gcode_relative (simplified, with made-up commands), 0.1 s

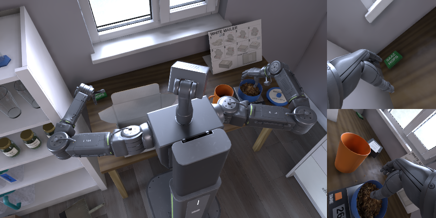R 291 -488 168, 8 4 -100, 84 53 9, 61, tips 12 2 105, 18 75 105, 3 76 105, -11 76 102, -23 75 92. L 528 344 128, 2 -4 -100, -100 -5 -2, 75, tips 12 4 105, 18 -83 106, 3 -83 105, -10 -83 102, -23 -83 88. Base. Camera -446 228 1261, 55 -16 -82, -33 -94 -3

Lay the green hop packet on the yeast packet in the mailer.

T1 G91 G1 X0.4 Y-0.2 Z-0.2 A0.0 B0.0 C0.0 S60.7
T2 G91 G1 X21.8 Y-5.0 Z-13.9 A0.6 B0.7 C0.9 S74.5
